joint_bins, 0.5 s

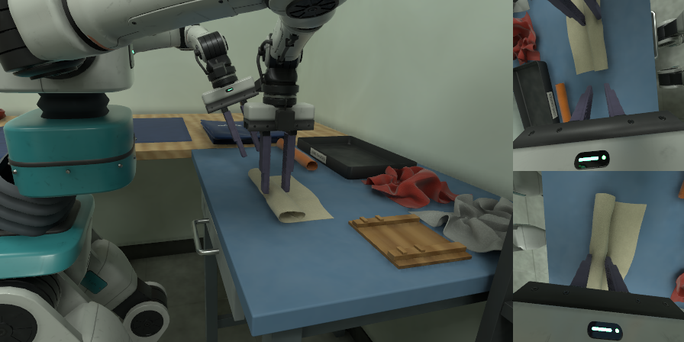R joints 105 33 -109 111 -82 75 -11, 405 -116 846, 0 0 -100, 100 -5 0, 32. L joints 101 39 -101 129 -106 68 -1, 406 65 877, 32 -23 -92, -94 6 -34, 29. Torso joints 290. Base. Camera 163 -715 1087, 30 90 -31, 95 -31 3

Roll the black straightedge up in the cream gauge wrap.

128 128 128 128 128 128 127 1 128 128 128 128 128 128 128 57 128 128 128 128
